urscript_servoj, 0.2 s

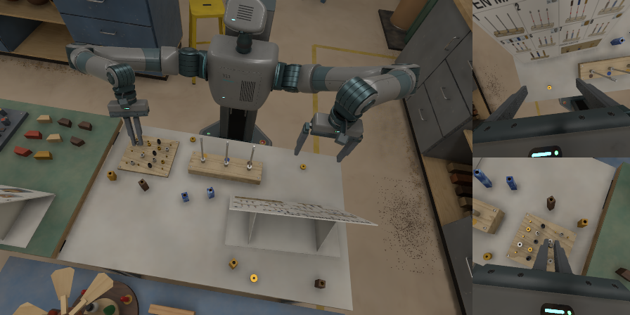R joints 111 74 -82 132 -83 90 45, 489 -348 925, 38 10 -92, 26 -97 0, 14. L joints 139 46 -108 94 -55 106 -132, 523 307 1088, 0 0 -100, 0 -100 0, 128. Torso joints 483. Base. Camera 996 61 1756, -52 -2 -85, -15 99 7
servoj([1.9412, 1.2865, -1.4392, 2.2993, -1.4550, 1.5670, 0.7790]) # right
rq_move(226) # right
servoj([2.4292, 0.7992, -1.8781, 1.6387, -0.9645, 1.8582, -2.3061]) # left
rq_move(0) # left
set_torso([0.483])
set_base([0.000, 0.000, 0.0000])

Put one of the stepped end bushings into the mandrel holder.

servoj([2.0054, 1.1242, -1.4186, 2.3637, -1.3935, 1.5999, 1.0196]) # right
rq_move(255) # right
set_base([0.000, 0.000, -0.0003])
